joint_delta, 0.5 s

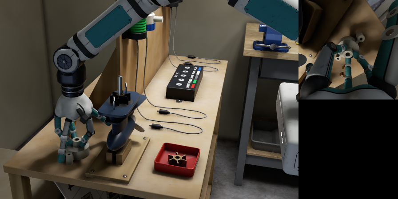R joints -3 53 76 0 51 16, 703 37 45, 0 -1 -100, 98 -22 0, 22, tips 0 -19 147, 112 -36 129, 11 15 147, -12 16 147, -113 -36 130. Torso joints 697. Base. Camera 278 882 606, 22 -88 -42, -97 -25 2

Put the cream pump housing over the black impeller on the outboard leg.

R500491502500507500484t500507496i489504509m495494497r503496497l512503509 B500500500
